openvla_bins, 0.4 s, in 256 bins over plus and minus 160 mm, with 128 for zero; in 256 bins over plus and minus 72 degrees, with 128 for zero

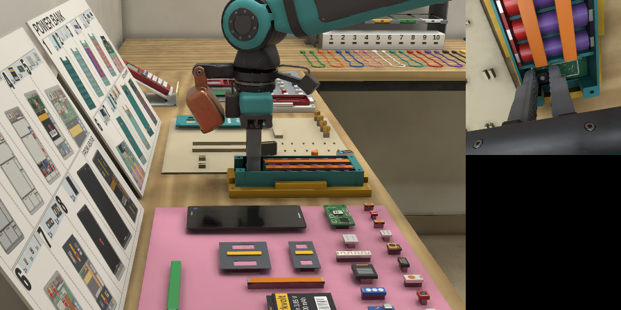R 32 12 1094, -1 95 31, 4 31 -95, 15. Camera 1208, 1 -95 -31

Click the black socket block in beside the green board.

128 108 124 128 127 128 34
